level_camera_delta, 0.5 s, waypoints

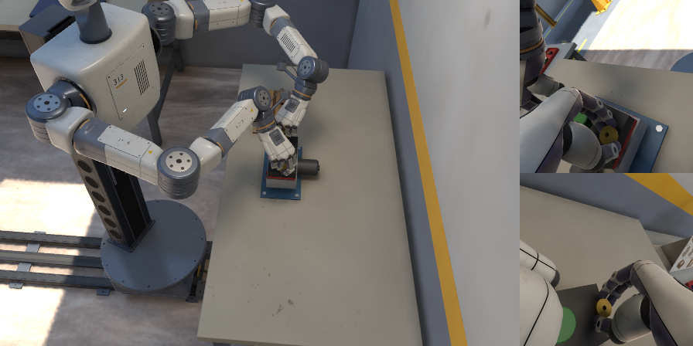R 68 1038 879, 1 100 0, 66 -1 -75, 19, tips 14 30 124, 23 64 125, 6 63 125, -10 43 56, -22 41 51. L 79 1039 1011, 0 100 0, 63 0 77, 18, tips 16 -30 124, 24 -62 125, 6 -64 125, -10 -43 56, -22 -42 51. Base. Camera 1144, 0 77 63, 100 0 0

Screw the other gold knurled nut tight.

R503500500500439501507t500497500i500504500m500503500r500500500l501499501 L502500499500440500508t500503500i500497500m500497500r500500500l500500500 B500500500
